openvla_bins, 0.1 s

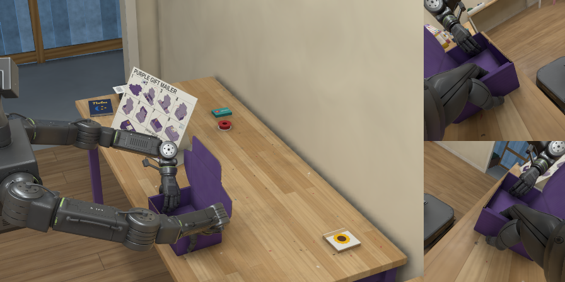R -79 343 2035, -23 90 38, -41 -45 79, 18, tips 13 26 103, 18 56 105, 3 57 104, -11 56 102, -24 57 92. L -174 236 2226, -25 89 38, -41 -45 79, 21, tips 13 -22 104, 17 -55 105, 3 -55 105, -11 -56 102, -24 -55 92. Base. Camera 2118, 0 -87 -50

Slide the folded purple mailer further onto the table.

128 120 124 128 128 128 87 128 127 128 128 129 128 128 128 128 128 129 128 128 129 128 129 120 124 128 128 128 89 128 128 128 128 127 128 128 127 128 128 128 128 128 127 128 128 128 128
